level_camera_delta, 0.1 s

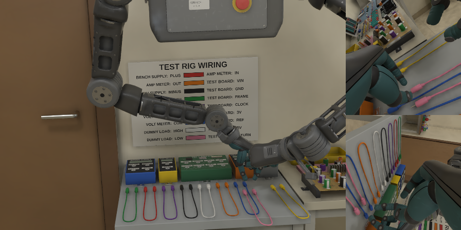R 232 479 1350, -3 50 87, -100 0 -3, 13, tips 15 27 124, 15 66 125, 6 44 74, -10 40 66. L 223 554 1454, 0 100 0, -100 0 -9, 6, tips 15 -31 125, 15 -61 125, 6 -44 74, -10 -40 66. Base. Camera 610, -1 23 97, 100 4 0

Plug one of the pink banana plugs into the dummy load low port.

R500500500500500500501t500500500i500500500m500500500r500500500 L513525497500503500501t499500500i500499500m500500500r500500500 B500500500
